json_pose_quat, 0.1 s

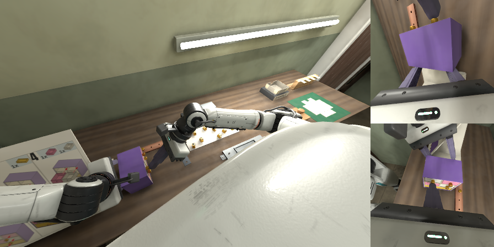R 357 -42 88, 9 64 -76, 99 -14 0, 0. L 416 77 56, 52 -8 -85, -84 13 -53, 70. Base. Camera 135 -42 551, 54 -36 -76, -55 -84 0
{"right": {"position": [0.357, -0.042, 0.088], "rotation": [0.225, -0.709, -0.616, -0.259], "gripper": 0.000}, "left": {"position": [0.416, 0.077, 0.056], "rotation": [0.177, -0.628, 0.729, -0.208], "gripper": 0.070}, "base": [0.000, 0.000, 0.000]}

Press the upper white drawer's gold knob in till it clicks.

{"right": {"position": [0.355, -0.050, 0.089], "rotation": [0.230, -0.707, -0.615, -0.264]}, "left": {"position": [0.415, 0.073, 0.056], "rotation": [0.177, -0.632, 0.726, -0.206]}}
